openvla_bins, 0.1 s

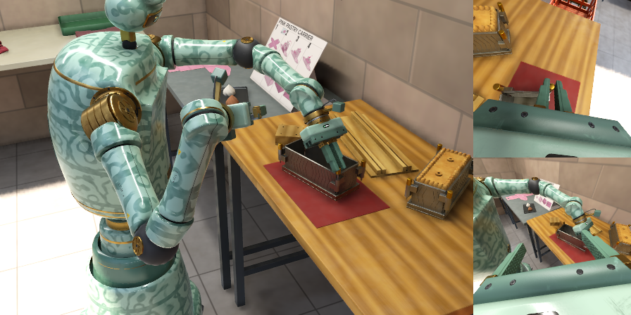R -1 -94 1097, 27 -16 95, 95 -12 -29, 110. L 264 23 1310, 37 91 -18, -87 28 -40, 11. Base. Camera 799, -4 -87 -50

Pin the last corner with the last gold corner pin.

128 128 128 128 128 128 255 128 130 130 128 128 128 0 128 128 128
